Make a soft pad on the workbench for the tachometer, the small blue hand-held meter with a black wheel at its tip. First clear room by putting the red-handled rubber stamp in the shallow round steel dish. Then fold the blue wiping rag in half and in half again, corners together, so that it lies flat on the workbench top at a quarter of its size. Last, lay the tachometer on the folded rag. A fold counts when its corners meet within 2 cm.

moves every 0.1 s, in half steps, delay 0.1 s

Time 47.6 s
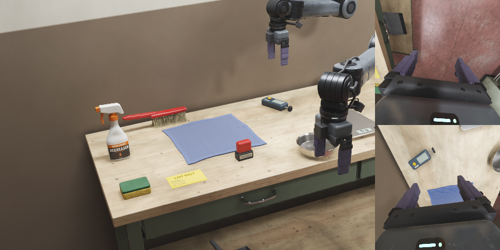C525 R580650707500600500532500405094e657609753 L582662518500600500533500406094e641608588

hold
B500498494
B500494479
B499490462
B499488454
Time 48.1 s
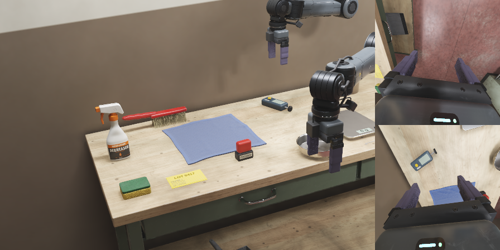C525 R581650712500600500528500404094e659609754 L575662523500600500529500404094e638608589

B499489457
B499493472
hold
hold
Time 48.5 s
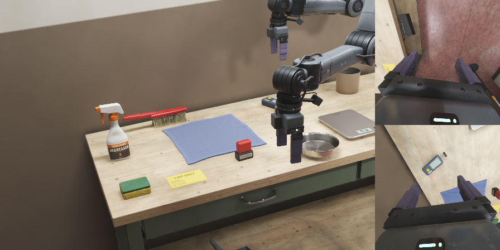C525 R584650724500600500518500402094e667609757 L558662537500600500518500402094e626608596

hold
hold
hold
hold
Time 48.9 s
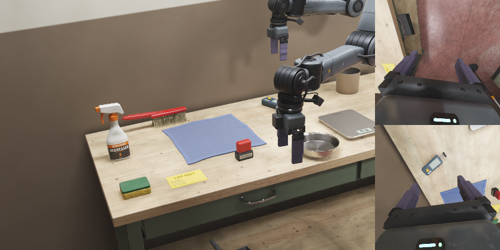C525 R584650723500600500518500402094e667609757 L559662536500600500519500402094e626608596

L496498511490500510500
L493494526484498521495
L491490552485496520500
L480482568490496516491
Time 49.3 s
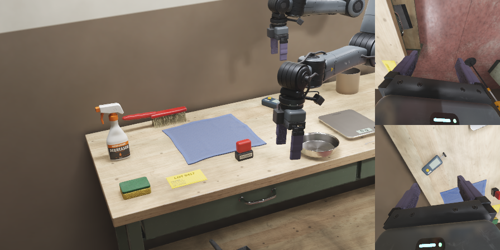C525 R584650724500600500518500402094e667609757 L558661540490599492520494402094e631611601

L473478584496496514500
L472476592499494514494
L473476597502494512500
L473476597504494507495
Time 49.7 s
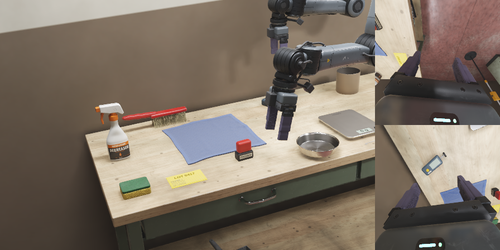C525 R584650724500600500518500402094e667609757 L552656559480597488525493403081e639615611

L470474597505494506500
L470474597507496505496
L472474598508496504500
L472474598508494501495
